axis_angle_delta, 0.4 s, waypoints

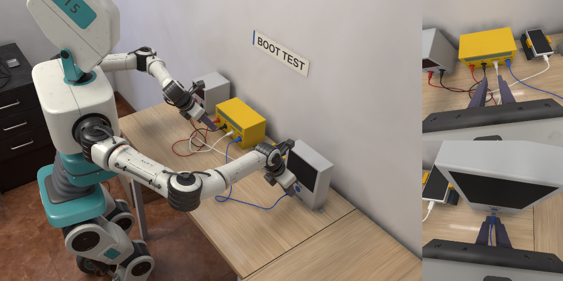R 615 -432 58, 47 6 -88, 12 -99 0, 15. L 507 -41 113, 58 7 -81, 13 -99 0, 30. Base. Camera -68 -1217 1109, 34 69 -63, 90 -44 0

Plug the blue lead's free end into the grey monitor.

right position: 0.4 0.0 -0.1; rotation: -0.51 -0.86 -0.11 0.3; gripper: 0.5
left position: 0.0 0.0 0.0; rotation: -0.23 -0.93 -0.29 0.3
base: 0.0 0.0 0.1
